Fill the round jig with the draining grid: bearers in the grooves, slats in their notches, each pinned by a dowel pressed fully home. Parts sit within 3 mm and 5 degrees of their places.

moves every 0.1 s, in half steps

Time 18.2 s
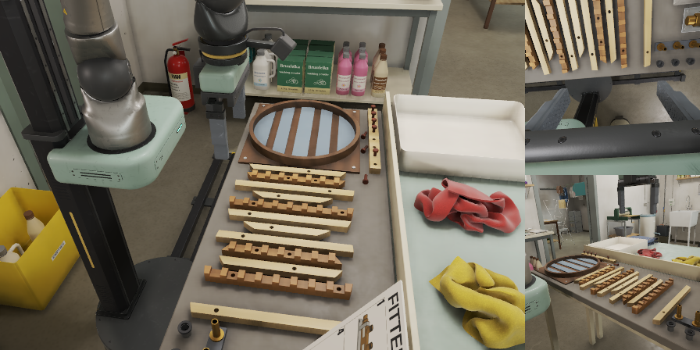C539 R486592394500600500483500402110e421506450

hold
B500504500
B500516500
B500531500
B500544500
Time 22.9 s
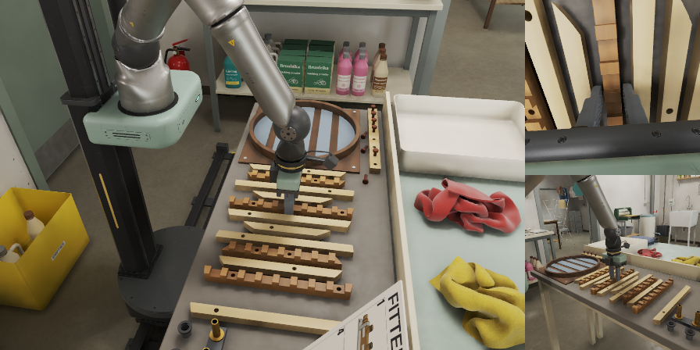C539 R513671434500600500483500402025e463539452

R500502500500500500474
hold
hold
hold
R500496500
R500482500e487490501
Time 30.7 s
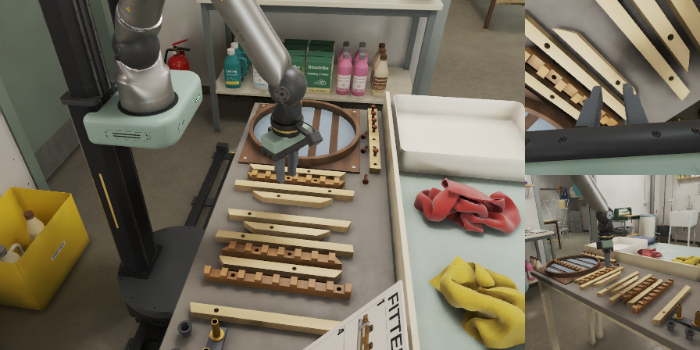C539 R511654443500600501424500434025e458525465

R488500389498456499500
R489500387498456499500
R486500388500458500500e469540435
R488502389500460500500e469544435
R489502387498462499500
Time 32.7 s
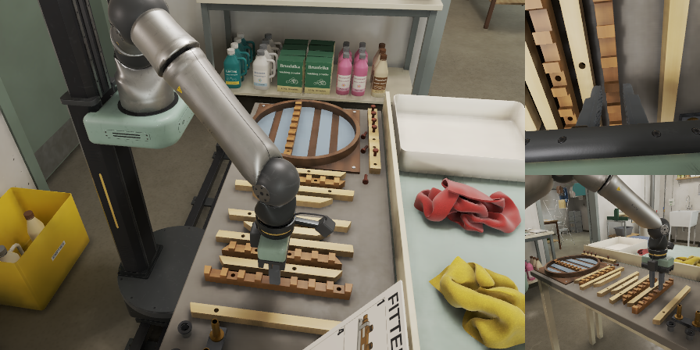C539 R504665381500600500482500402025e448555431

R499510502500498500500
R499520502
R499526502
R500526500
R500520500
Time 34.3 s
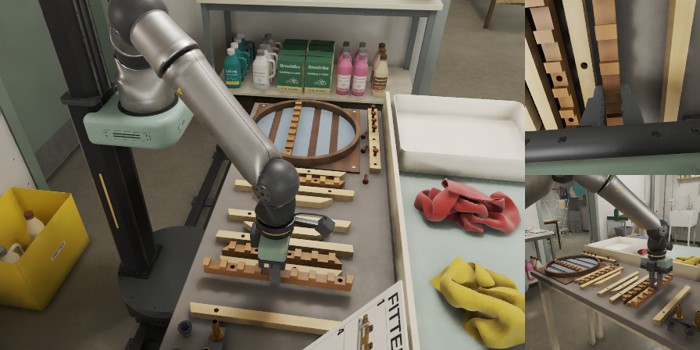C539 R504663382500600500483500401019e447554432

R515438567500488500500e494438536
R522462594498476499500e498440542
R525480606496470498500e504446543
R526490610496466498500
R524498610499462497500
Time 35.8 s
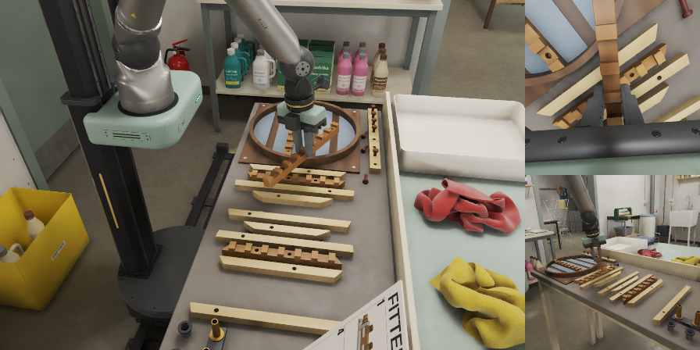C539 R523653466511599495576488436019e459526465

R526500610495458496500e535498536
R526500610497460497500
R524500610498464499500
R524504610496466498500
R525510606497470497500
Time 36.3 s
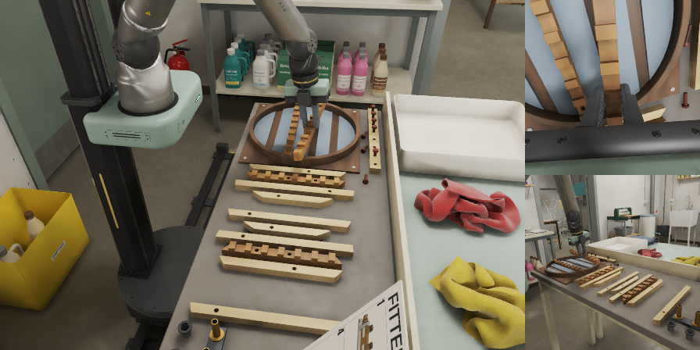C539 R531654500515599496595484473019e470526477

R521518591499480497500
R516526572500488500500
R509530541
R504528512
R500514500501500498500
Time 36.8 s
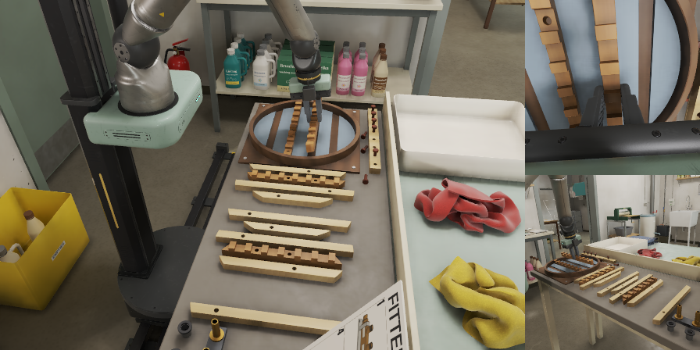C539 R535661516516599497597483483019e481531485

R498504499
hold
hold
R500510500
R502522501e516516498
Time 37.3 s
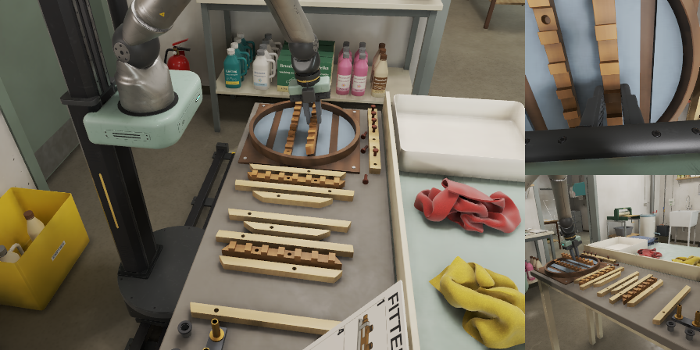C539 R535662516517598497597483483019e482532486

R503524499
R503522499
R502516501
R502510501
R498506499
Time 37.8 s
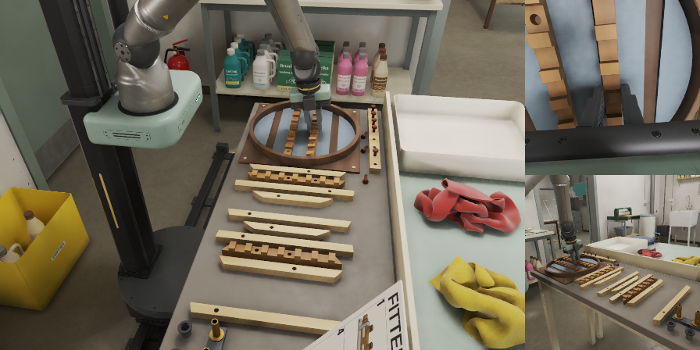C539 R536668516517598497597483483019e485535486

R496504500499500502500
R496504500501500509500
R500504500502500516500
R503506499504500521500
R503506499504500521500
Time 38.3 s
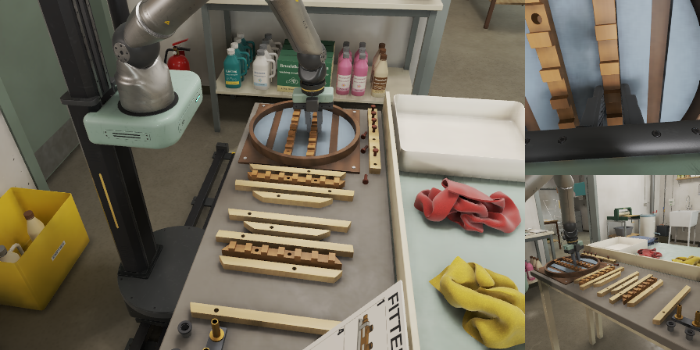C539 R535669516506600498598494483019e488541480

R503504499503500514500
hold
hold
R500502500500500500510
R500502500500500500506
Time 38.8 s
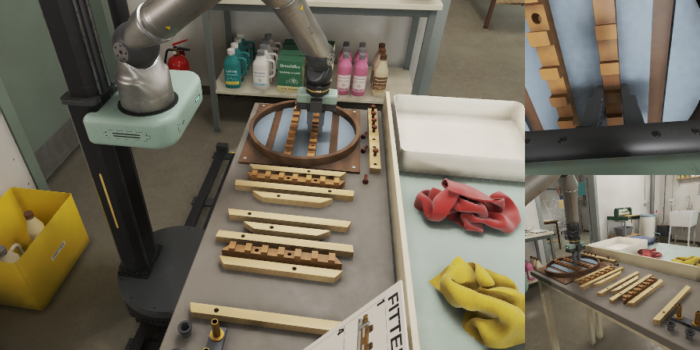C539 R536669516500600500599500483019e489544477

hold
hold
R500496500
R500480500
R498462495500502500500
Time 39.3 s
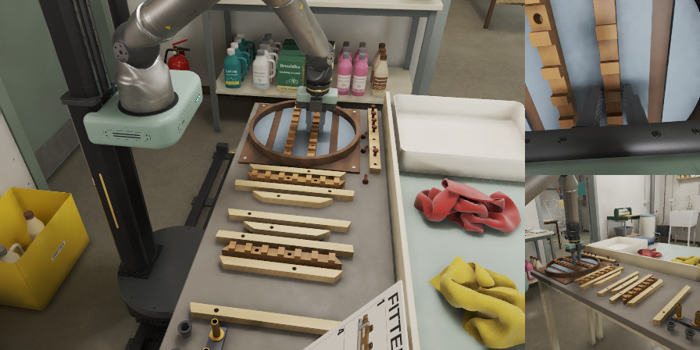C539 R536668516500600500599500483025e488543477

R490448472500516500500
R482446445500532500500
R478460428500548500500
R477480425500560500500
R478492428500564500500e464480483
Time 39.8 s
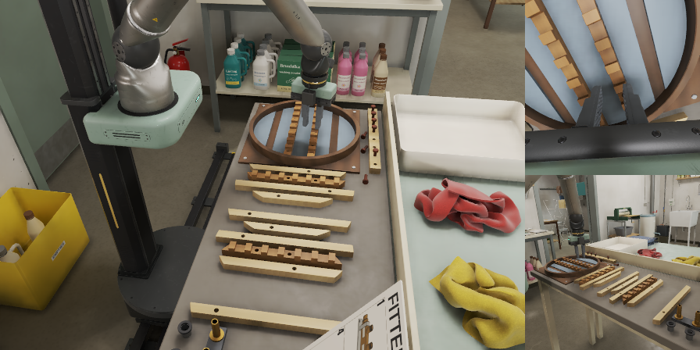C539 R531656501500600500586500450025e475532473

R477496430499566502500
R478500432500566500500
R479500435500566500500
R479500435500566500500
R478502432500566500500
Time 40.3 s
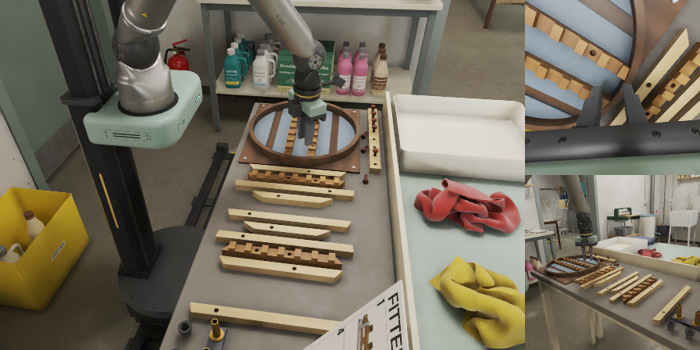C539 R525656482500600500539500408025e468528471

R477506430500566500500
R476510427499564502500
R478518428500552500500
R479528435500538500500
R486532460500522500500
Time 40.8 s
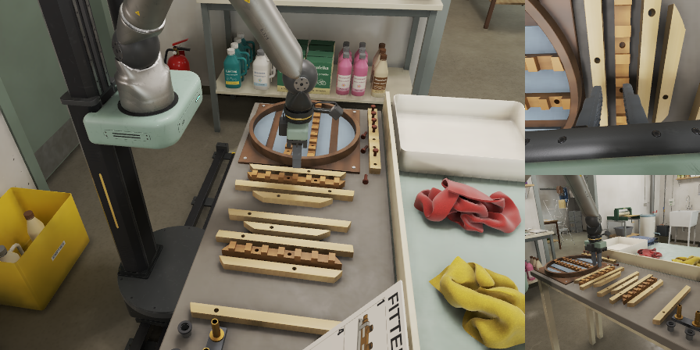C539 R519659464500600500489500401025e465528467

R495530485
R499518497
hold
hold
hold
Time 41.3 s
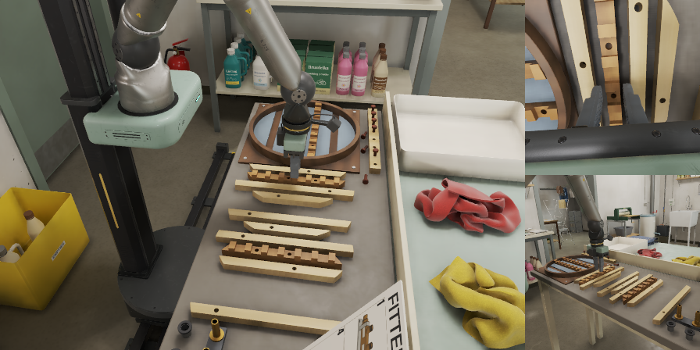C539 R518664461500600500483500402025e467531465

R500510500
R500520500
R502526501
R500526500e515518491
R500520500e510514491
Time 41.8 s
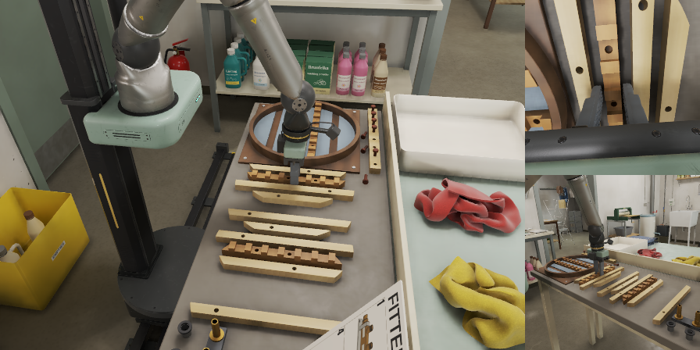C539 R518670461500600500483500401025e470534464

R500512500e508508497
Re504504500
R500502500500500500475
hold
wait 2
R500498500
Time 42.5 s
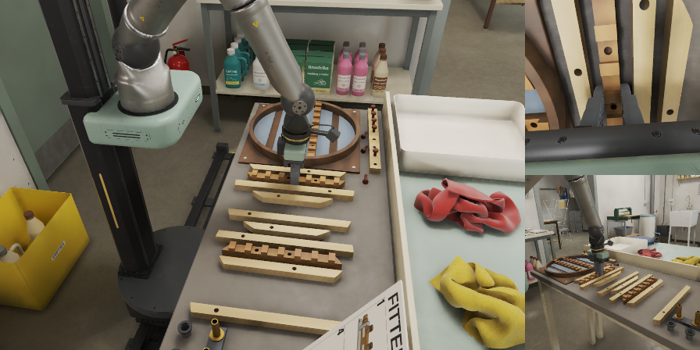C539 R518671461500600500483500401019e471535464

R500482500
R501462503
R506442511500496500500
R516428524498490499500
R528440548496470498500
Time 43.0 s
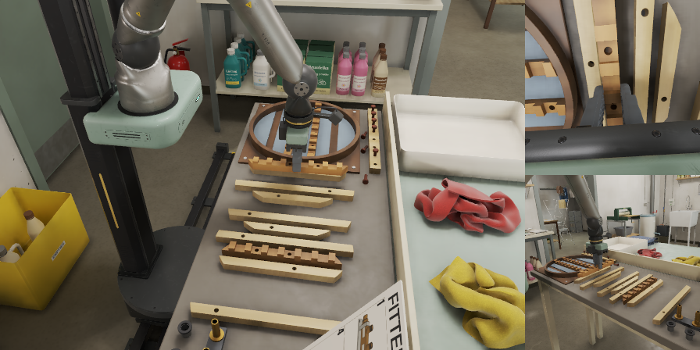C539 R519659464501600499486500401019e465528468

R539462568494448498500
R542480570494440498500
R540490564495440496500
R536496558494440493500e518508510
R536498558493440495500
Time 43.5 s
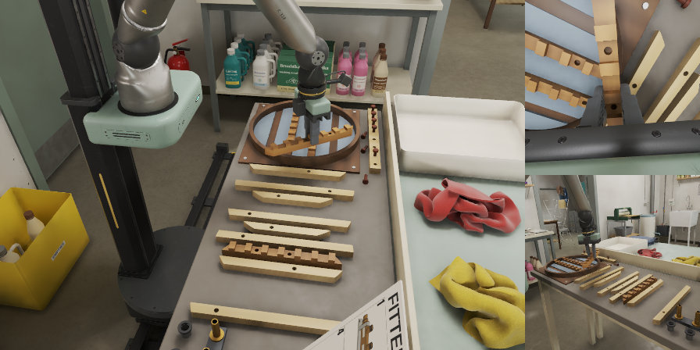C539 R530653482506600495540493409019e469527474

R534500558495438496500
R536500560495438496500
R534500560493440495500
R537502561493440495500
R540506564493440495500
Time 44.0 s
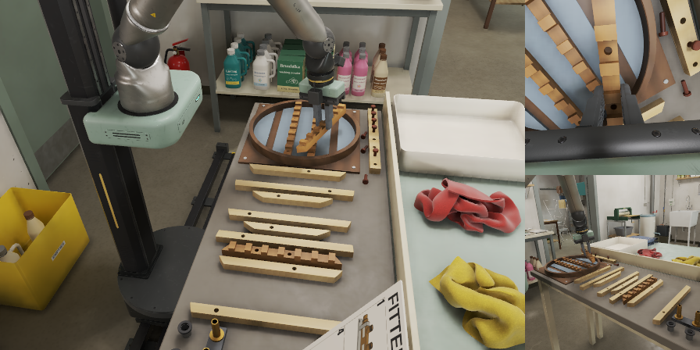C539 R540654498512599495584487448019e476530477

R540508566496442494500
R536516565497454497500
R532526554497470497500
R519530532499484497500e531528509
R504526510e517520501
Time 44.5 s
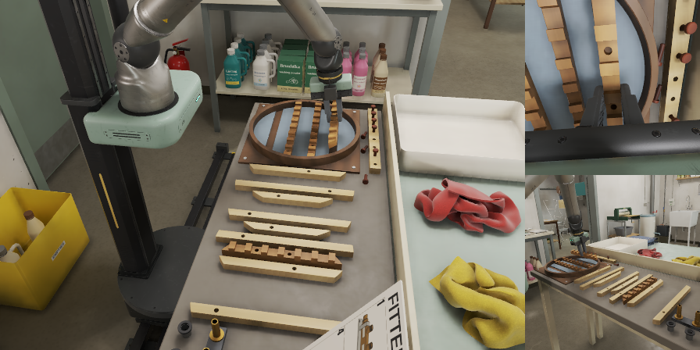C539 R549659513517599497597483482019e485538481

R500514500e508510501
Re502504501
hold
hold
R501512498
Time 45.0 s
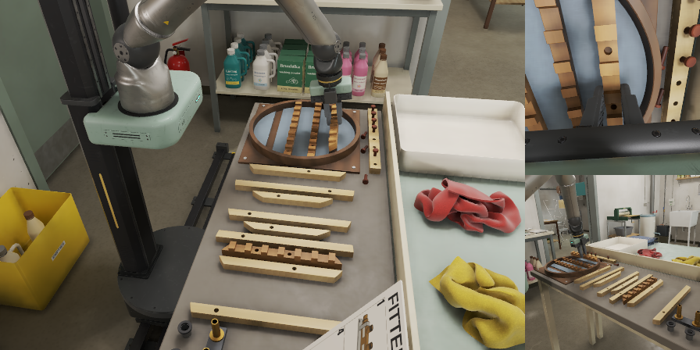C539 R549661514517598497597483483019e486539481

R501522498499500502500
R502526501
R502522501
R503516499
R501510498
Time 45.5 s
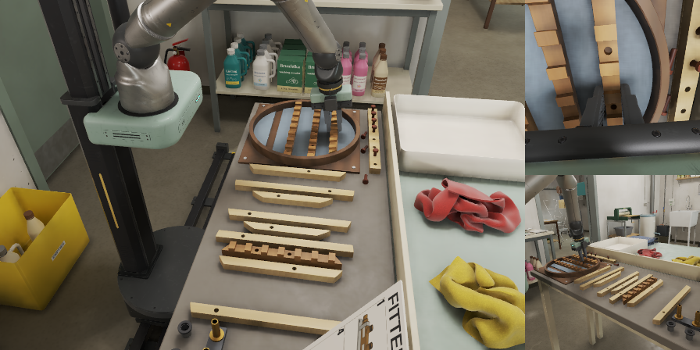C539 R550667513516599497597483483019e489542482

R498508499
R496506500
R497504501501500507500
R500504500502500516500
R502506501504500521500
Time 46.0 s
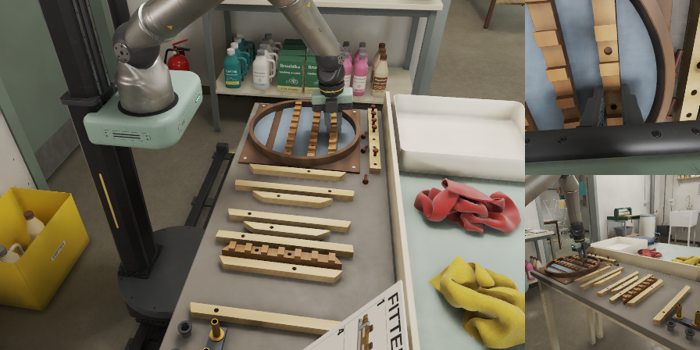C539 R549669513510599498598489483019e491546480

R502504501504500521500
R502502501503500514500
hold
hold
R500502500500500500510
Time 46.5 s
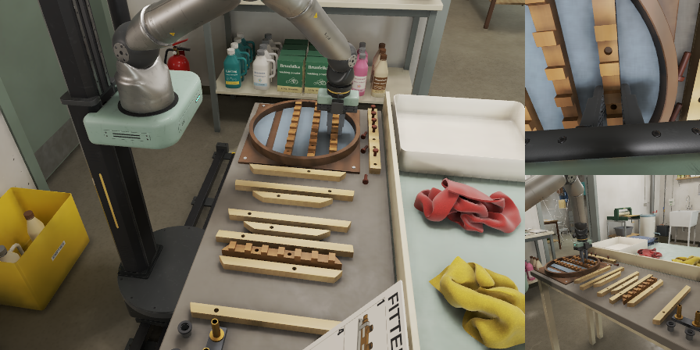C539 R550669514500600500599500483019e493551476

R501500498500500500506
hold
R500500500
R499498502
R500480500
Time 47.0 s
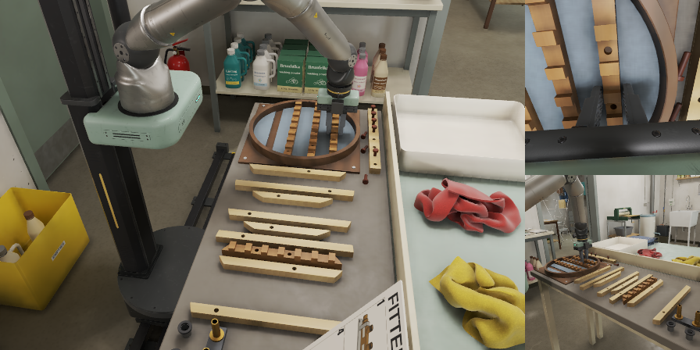C539 R550669513500600500599500483025e493551476

R500460496
R489442474500504500500
R481434447500510500500e448454468
R469448418500520500500e442458458
R462472398500532500500e440464458
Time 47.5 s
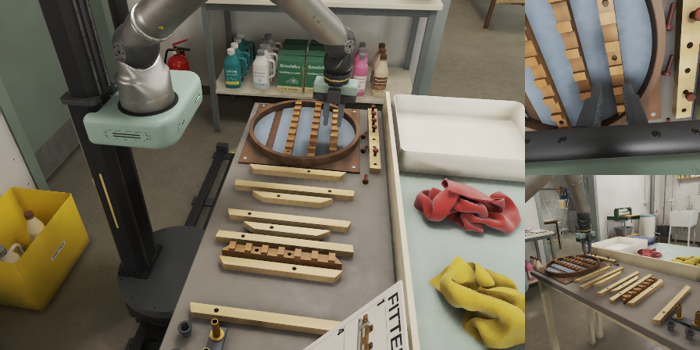C539 R544654499500600499596500471025e482540470

R459488390500542500500e444472462
R458496387499546502500e448478463
R458500387499548502500
R458500387500550500500
R457500389500554500500
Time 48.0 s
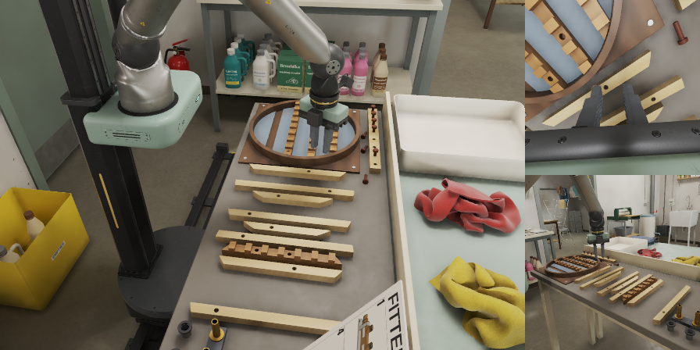C539 R534653471500600500576500435025e468534461

R460500388500554500500
R460500388500554500500
R458500387500554500500e461502469
R458500387500554500500e464506468
R458500387500552500500e468508472
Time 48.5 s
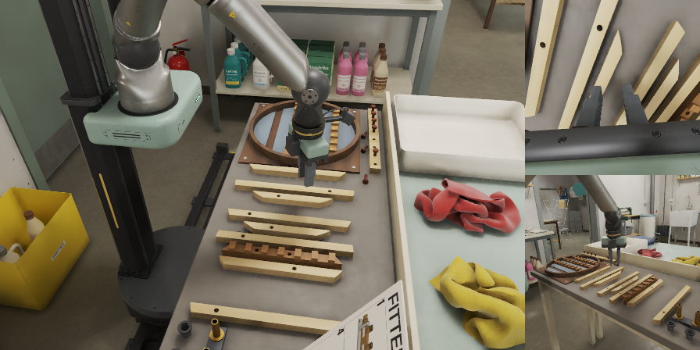C539 R521653436500600500528500404025e457534453

R459500390500548500500e473510471
R459502390499546502500e476516470
R460508388497544501500
R460516392498538499500
R464530409500526500500
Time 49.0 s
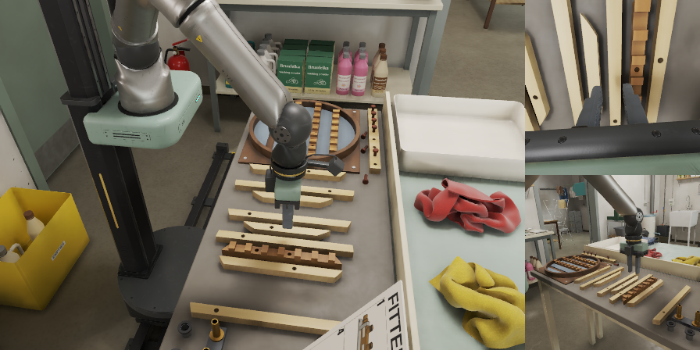C539 R509656406500600500487500401025e450539444

R475542431500514500500
R488542462
R496534488498502499500
R500518500
hold
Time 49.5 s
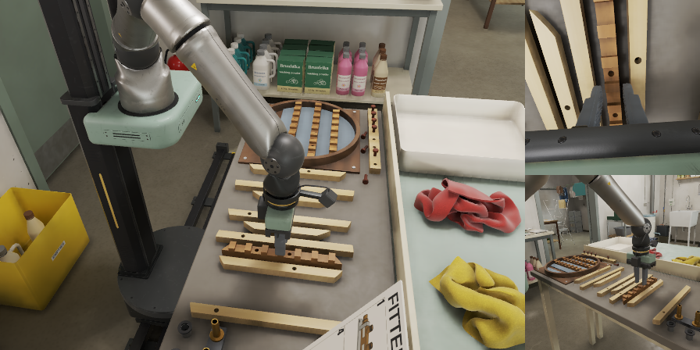C539 R507665399500600500482500402025e451547438

hold
hold
R500510500
R500520500
R500526500
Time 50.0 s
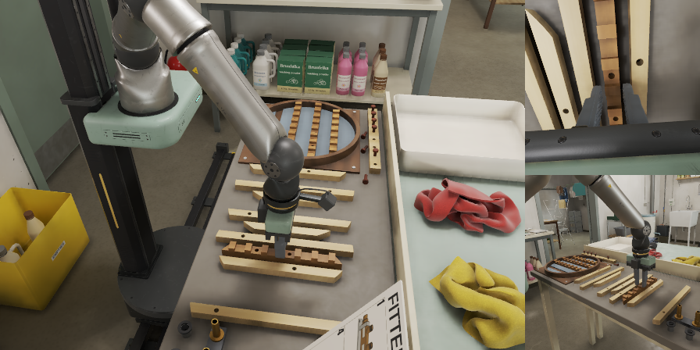C539 R507667399500600500483500402025e451548438

R500524500
R500520500
R500512500
R500506500
R500502500500500500475
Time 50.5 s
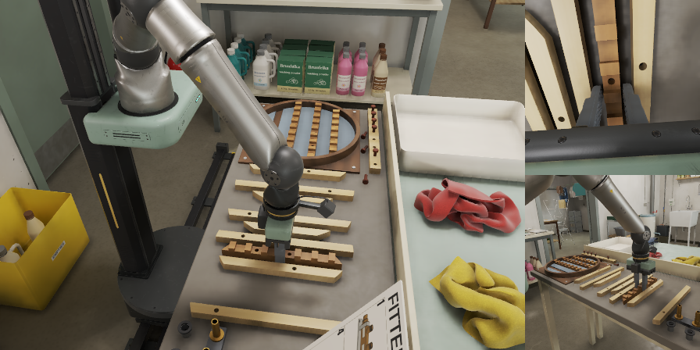C539 R507671399500600500483500402025e453550436

hold
hold
hold
R500496500
R500480500
R500458504
